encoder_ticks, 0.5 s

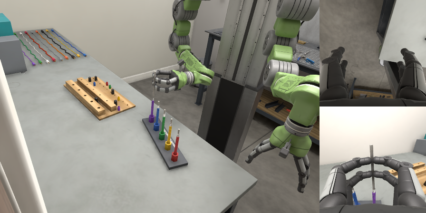R joints -61 -45 26 104 56 107 -29, 382 -172 224, 89 -46 0, -46 -89 0, 1, tips 18 -9 130, 18 8 130, -18 8 130, -18 -9 130. L joints 26 -16 72 55 122 145 -173, 452 376 177, 0 0 -100, 0 -100 0, 126, tips 18 74 147, 18 -74 147, -18 -74 147, -18 74 147. Torso joints 840. Base. Camera 1054 394 670, -67 -51 -54, -65 76 8
1354,1535,2343,3232,2680,3267,1718,1,18,-9,130,18,8,130,-18,8,130,-18,-9,130,2340,1868,2869,2673,3438,3697,75,126,18,74,147,18,-74,147,-18,-74,147,-18,74,147,840,0,0,2048

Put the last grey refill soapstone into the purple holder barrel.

1355,1539,2338,3223,2681,3265,1729,1,18,-5,128,18,0,125,-18,-1,124,-18,2,123,2340,1868,2869,2673,3438,3697,75,126,18,74,147,18,-74,147,-18,-74,147,-18,74,147,840,0,0,2048
